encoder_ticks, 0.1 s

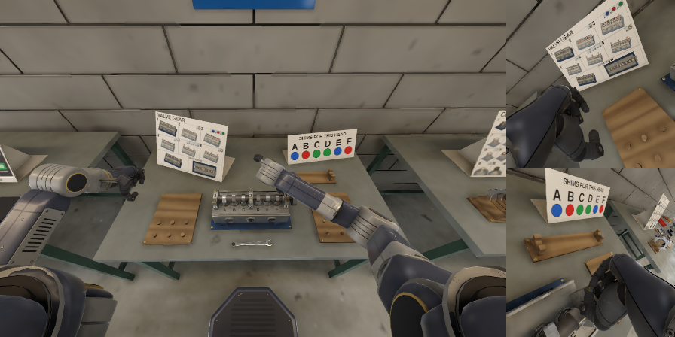R joints 21 49 -76 86 12 -109 104, 510 -135 148, 0 0 -100, 56 -83 0, 3, tips 18 33 106, 18 58 107, 7 45 63, -10 43 56, -22 42 51. L joints 93 63 -82 106 60 -68 9, 447 403 242, 0 0 -100, -100 -1 0, 20, tips 17 -22 106, 17 -72 108, 6 -43 74, -10 -40 66, -22 -39 60. Torso joints 684. Base. Head 0 49. Camera 111 2 742, 66 0 -75, 0 -100 0
2283,2608,1178,3021,2181,804,3233,3,18,33,106,18,58,107,7,45,63,-10,43,56,-22,42,51,3103,2768,1121,3255,2731,1277,2154,20,17,-22,106,17,-72,108,6,-43,74,-10,-40,66,-22,-39,60,684,0,0,2048,2049,2603

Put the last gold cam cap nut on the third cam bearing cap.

2283,2606,1177,3019,2182,806,3233,0,18,37,104,19,53,105,7,45,63,-10,43,56,-22,42,51,3102,2768,1121,3255,2732,1277,2155,21,17,-22,106,17,-72,108,6,-43,74,-10,-40,66,-22,-39,60,684,0,0,2048,2048,2603
